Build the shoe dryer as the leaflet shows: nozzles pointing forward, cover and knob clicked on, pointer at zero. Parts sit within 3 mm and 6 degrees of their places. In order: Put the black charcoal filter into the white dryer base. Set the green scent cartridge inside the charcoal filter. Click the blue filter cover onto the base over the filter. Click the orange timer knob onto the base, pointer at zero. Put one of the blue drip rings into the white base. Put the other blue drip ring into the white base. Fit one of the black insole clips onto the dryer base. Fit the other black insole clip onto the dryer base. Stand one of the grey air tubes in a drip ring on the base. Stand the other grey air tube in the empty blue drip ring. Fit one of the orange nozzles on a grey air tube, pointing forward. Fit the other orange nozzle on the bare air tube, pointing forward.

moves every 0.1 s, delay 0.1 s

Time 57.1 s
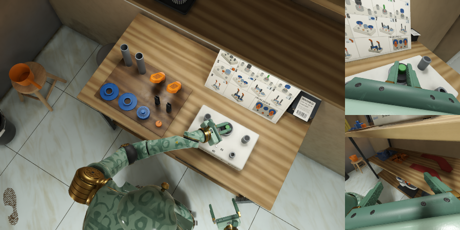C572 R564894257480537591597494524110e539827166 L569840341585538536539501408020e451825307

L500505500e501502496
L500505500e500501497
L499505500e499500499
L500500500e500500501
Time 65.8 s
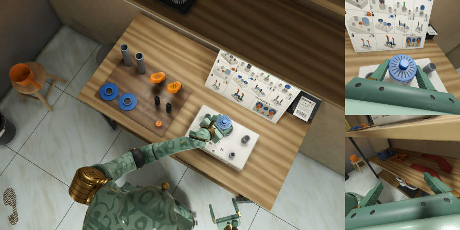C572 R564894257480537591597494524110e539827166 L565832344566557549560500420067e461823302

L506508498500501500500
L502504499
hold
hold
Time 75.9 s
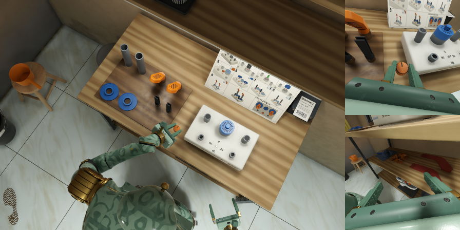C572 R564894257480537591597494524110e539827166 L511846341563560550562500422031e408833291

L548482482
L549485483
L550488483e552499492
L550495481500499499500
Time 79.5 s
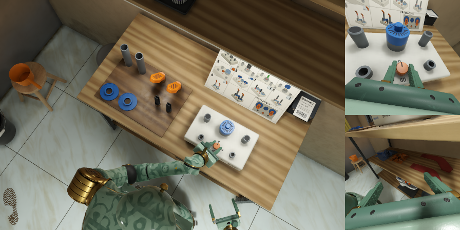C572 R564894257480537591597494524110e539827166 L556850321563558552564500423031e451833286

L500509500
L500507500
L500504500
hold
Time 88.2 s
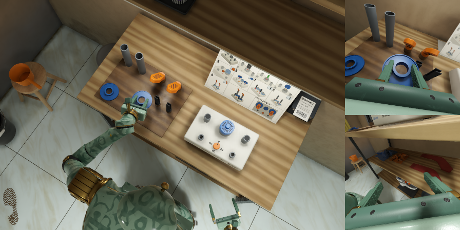C572 R564894257480537591597494524110e539827166 L467834375528556578594500467045e393826296

L548481482500508500500
L549484482499508500500
L549487482500508499500
L549489482500508499500
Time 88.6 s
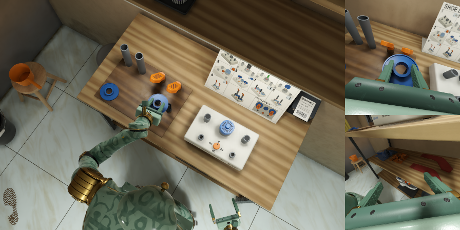C572 R564894257480537591597494524110e539827166 L488826367536556575590500456045e410831300

L550490481500508500500e541503503
L550492481500509500500e540501502
L551494481500509499500
L550496482500508499500
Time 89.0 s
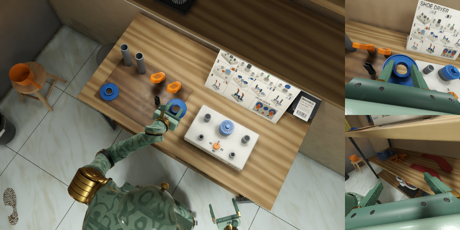C572 R564894257480537591597494524110e539827166 L509821359545556570584500446045e427832302

L550498482499508500500
L551499481499508500500
L551500481500508499500
L550501482500508499500e530492500
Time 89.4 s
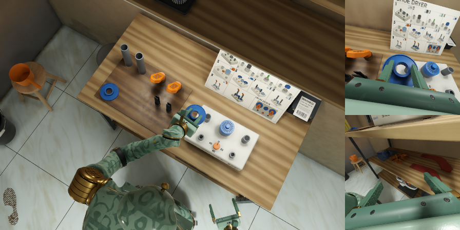C572 R564894257480537591597494524110e539827166 L531820351553556564577500436045e443829304

L550503482500508500500e531490499
L550505482500508500500e530488500
L550507482500508499500
L549508482499507499500
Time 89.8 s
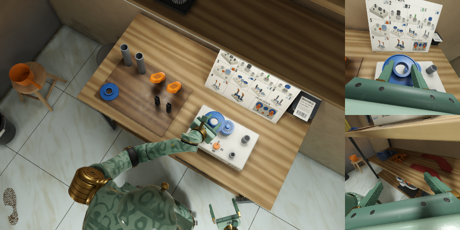C572 R564894257480537591597494524110e539827166 L553821343560556557569500428045e456825304

L549509482499507499500
L549511482500506499500
L547513482500506500500
L541515484499504500500
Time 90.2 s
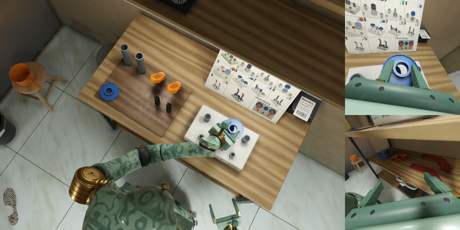C572 R564894257480537591597494524110e539827166 L577826334566556551561500421045e473815303

L533516487499503499500
L523516491499503499500
L512514495
L505509499
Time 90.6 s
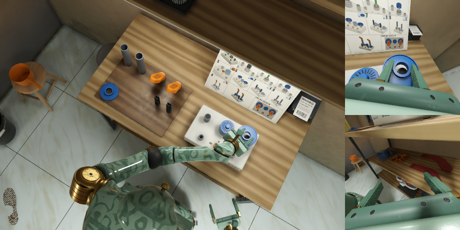C572 R564894257480537591597494524110e539827166 L590832328568556547557500418045e480809300

L501505500
hold
hold
hold
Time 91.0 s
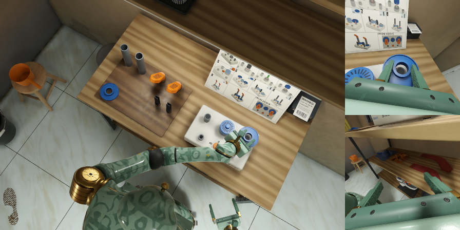C572 R564894257480537591597494524110e539827166 L591834328568556547557499418045e481809300

L500501500
L500503499501500500500
L499504499501500499500
L499505499
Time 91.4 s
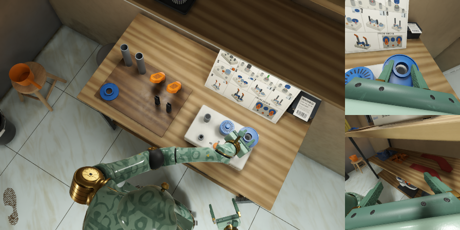C572 R564894257480537591597494524110e539827166 L591835328568555547557500418045e481809300

L499505499
L500505499
L500505500
L500504500
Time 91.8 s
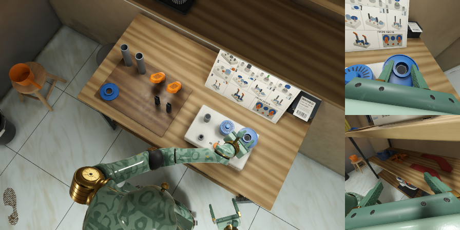C572 R564894257480537591597494524110e539827166 L591838328569555547557499418045e480810299

L500504500
L499505500
L499505500
L500505500
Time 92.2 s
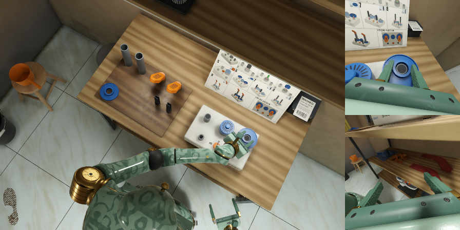C572 R564894257480537591597494524110e539827166 L591840328569555547557499418045e480810299

L500505500
L500505500
L499505500
L500505499
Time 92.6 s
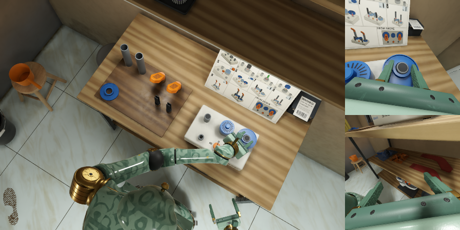C572 R564894257480537591597494524110e539827166 L591842328569555547557499418045e480810299

L500505500
L500504500
L499504500
L499505500
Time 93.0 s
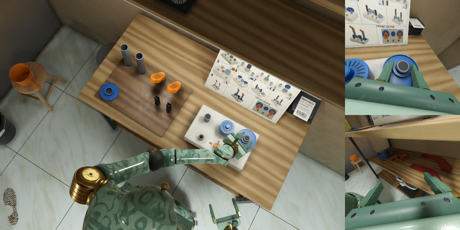C572 R564894257480537591597494524110e539827166 L591844328569555547557499418045e480810298

L499506500
L500505500
L500505500
L500505500
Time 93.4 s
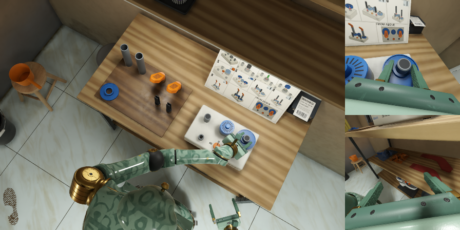C572 R564894257480537591597494524110e539827166 L591847328569555547557499418045e480810298

L499505500
L500504500
L500505500
L500505500
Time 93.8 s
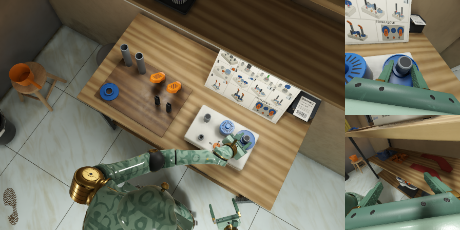C572 R564894257480537591597494524110e539827166 L591849328569555547557499418045e481810297

L499505500
L500500500500500500500
hold
hold
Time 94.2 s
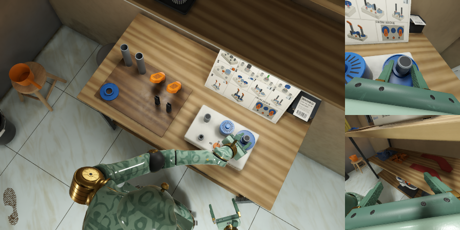C572 R564894257480537591597494524110e539827166 L591849328569554548557500418045e481810297

hold
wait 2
L499500500499500500518
hold
hold
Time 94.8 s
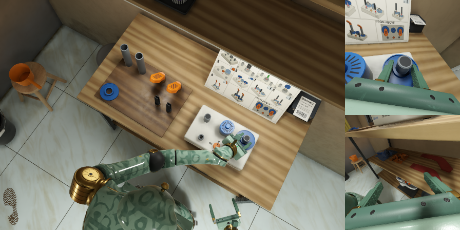C572 R564894257480537591597494524110e539827166 L591849328569555547557499418061e481810297

hold
L500497499
L496489498
L491478496500499500500
L483467498500498500500
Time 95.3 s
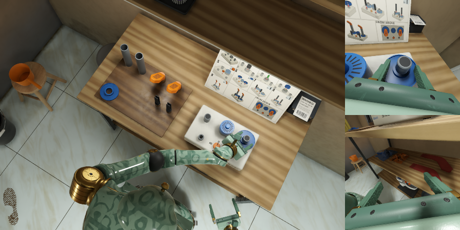C572 R564894257480537591597494524110e539827166 L590848327569555547557499418063e480811298

L477459502500496500500
L468460508500495500500
L461464514500494501500
L455472520500493501500
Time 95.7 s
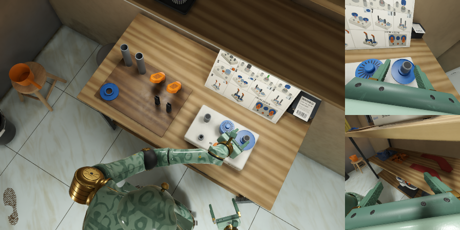C572 R564894257480537591597494524110e539827166 L581832328567555550561499421063e472817300

L452478522501493500500
L450485523501492500500e472516501
L448491523500491501500e471516498
L446496523500491501500e470515498
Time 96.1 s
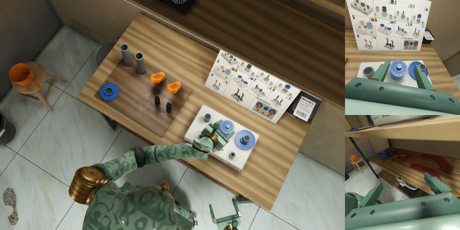C572 R564894257480537591597494524110e539827166 L561823337561555557568499427063e461823302

L446499522500491500500
L446502522500491500500
L446504521500490501500
L445506520500490501500
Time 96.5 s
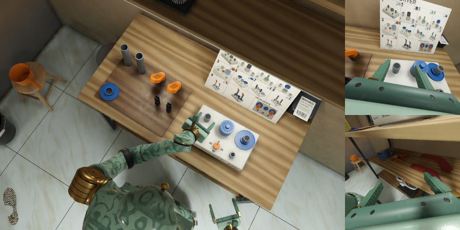C572 R564894257480537591597494524110e539827166 L538822347554555563577499436063e447829302

L445507520500489500500
L445509520500490500500e464507493
L445510520500490501500e463505493
L446511519500490501500e461501494
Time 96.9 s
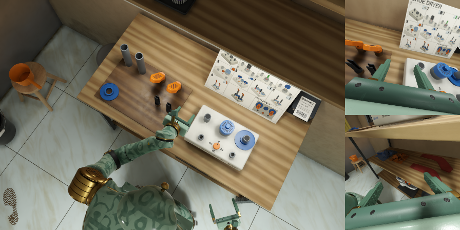C572 R564894257480537591597494524110e539827166 L515825356544556570585499448063e431832301

L446511519500490500500e461499494
L446512518500490500500
L446513518500490501503
L447512519500490501500
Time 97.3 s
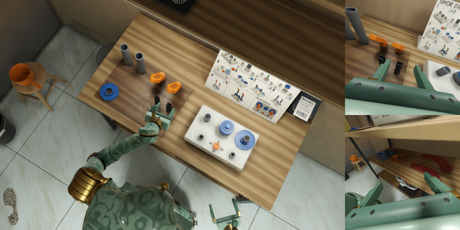C572 R564894257480537591597494524110e539827166 L492830364534556575592499460063e414832298

L447513519500490501500
L447513518500491500500e464489491
L447513518500491500500
L447514519500491500500
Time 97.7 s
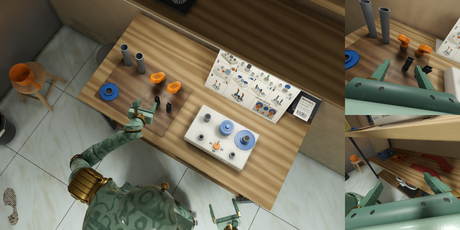C572 R564894257480537591597494524110e539827166 L469836372522557579596499473066e397828295

L448514520500492501500
L448514520500492501500e473484493
L449514520500492500500e477485493
L450514521500493500500e479485495
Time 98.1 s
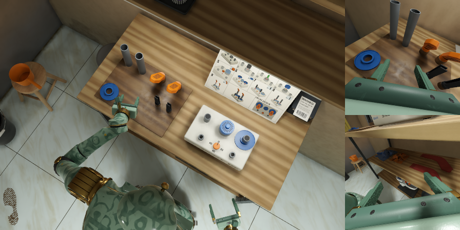C572 R564894257480537591597494524110e539827166 L447842381512557581599500485066e383821293

L451514521500494501500e481485498
L455515521500495501500e486487500
L462514519500495500500
L474513514500496500500
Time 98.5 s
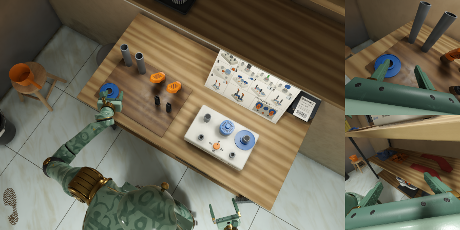C572 R564894257480537591597494524110e539827166 L426849390505557582600500494066e375815292

L484511510
L493506506
L497502502
hold
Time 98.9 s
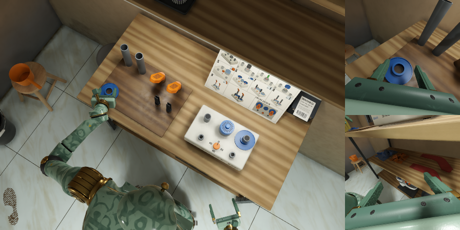C572 R564894257480537591597494524110e539827166 L418854395502557582600500498066e374813293

L499500500
hold
hold
hold
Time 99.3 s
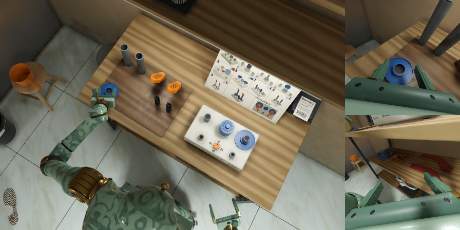C572 R564894257480537591597494524110e539827166 L418854395502557582600500498066e374813293

hold
hold
L501500499
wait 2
L500499500
hold
L499503501
L498510503
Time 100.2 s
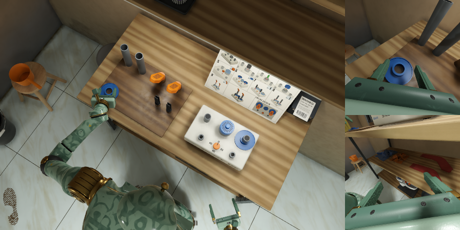C572 R564894257480537591597494524110e539827166 L418854395502557582600500498066e374813293

L498516505
L499518506
L500516505
L500513504
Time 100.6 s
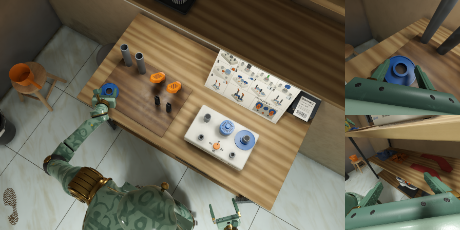C572 R564894257480537591597494524110e539827166 L417861397502557582600500498066e376815293

L499509503
L500505502500499500500
L500502501500499500460
L500501500500500500460
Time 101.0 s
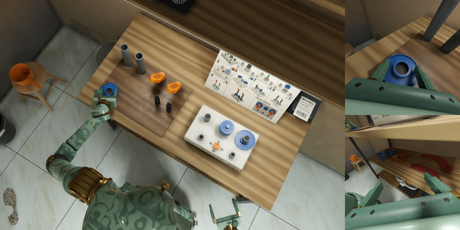C572 R564894257480537591597494524110e539827166 L417864399501557582600500498049e379817294

L500500500500500500460
L500500500500500500490
L500500500500500500490
L500500500500500500490
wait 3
L504491499500501500500
L510481497500503500500e495496501
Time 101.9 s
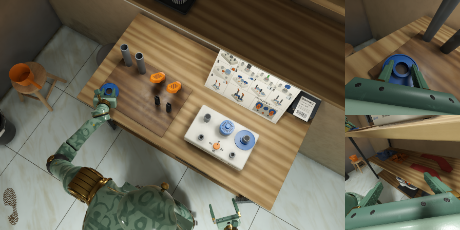C572 R564894257480537591597494524110e539827166 L417864399501557582600500498046e379817294

L522474494500505500500e496495502
L533472490500507500500e499496504
L540471487500509500500e500497506
L543472484500510500500
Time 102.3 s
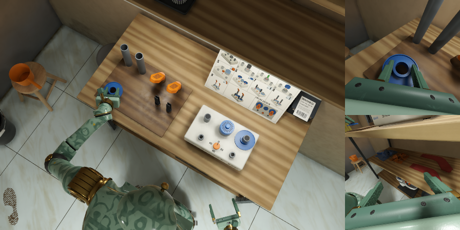C572 R564894257480537591597494524110e539827166 L426855396507557582600500492046e377815295

L545473483500512500500
L546473481500513499500
L546475480500514499500e504497511
L546476479499514500500e508500512
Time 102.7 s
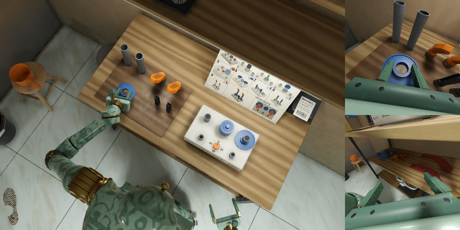C572 R564894257480537591597494524110e539827166 L445843389520557580597500475046e378814299

L548478478499515500500e510501514
L549480478500516500500e512501515
L549484478500516499500e515502515
L549485479500516499500e519504516
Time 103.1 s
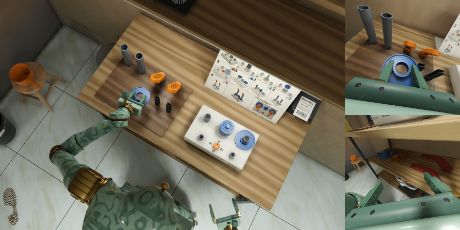C572 R564894257480537591597494524110e539827166 L465833379537557573589500455046e382814305

L550487480500516500500e523506517
L552490480500516500500e527506517
L553493481500516499500e530506516
L553495482499516499500e532506515
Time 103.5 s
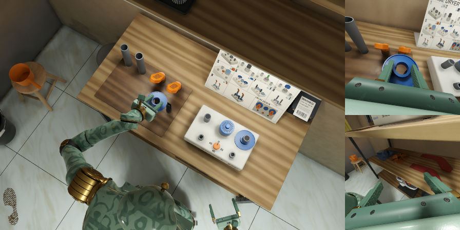C572 R564894257480537591597494524110e539827166 L487828370553557563577500436046e392817311

L553497483499516499500e534505514
L553498485500515499500e536504513
L554500485500514500500e538503512
L554503486500513500500e539502510
